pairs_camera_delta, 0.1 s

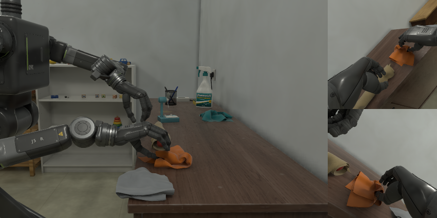R -11 121 774, 69 68 23, 71 -70 -4, 28, tips 15 25 124, 21 68 126, 4 68 125, -13 69 122, -28 71 109. L -90 34 928, 15 98 13, -95 10 30, 18, tips 15 -30 125, 21 -64 126, 4 -63 126, -12 -63 122, -27 -66 109. Base. Camera 1108, 1 -98 -18

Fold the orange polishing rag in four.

R: position x=-2 y=+2 z=+0 grip=-9 thumb thumb_x=+0 thumb_y=+4 thumb_z=+0 index index_x=+0 index_y=-7 index_z=+0 middle middle_x=+0 middle_y=-5 middle_z=+0 ring ring_x=+0 ring_y=-6 ring_z=+0 little little_x=+0 little_y=-5 little_z=+0 | L: position x=+0 y=+0 z=+0 thumb thumb_x=+0 thumb_y=-1 thumb_z=+0 index index_x=+0 index_y=+0 index_z=+0 middle middle_x=+0 middle_y=+0 middle_z=+0 ring ring_x=+0 ring_y=+0 ring_z=+0 little little_x=+0 little_y=+1 little_z=+0 | base forward=+0 left=+0 turn_left=+0.0
